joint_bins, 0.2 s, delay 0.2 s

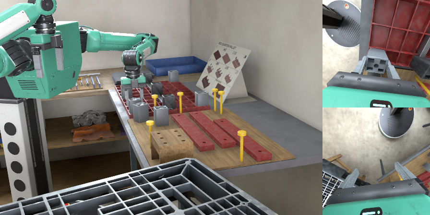R joints 124 85 -86 132 -60 115 -125, 326 -386 337, 0 0 -100, 0 100 0, 110. L joints 78 47 -90 133 77 -88 26, 397 160 71, 1 -1 -100, 87 50 0, 56. Torso joints 640. Base. Camera 1043 -1464 576, -29 91 -29, 96 29 -4

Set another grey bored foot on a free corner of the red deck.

128 128 128 128 128 128 128 255 128 128 128 128 128 128 127 164 128 128 128 128
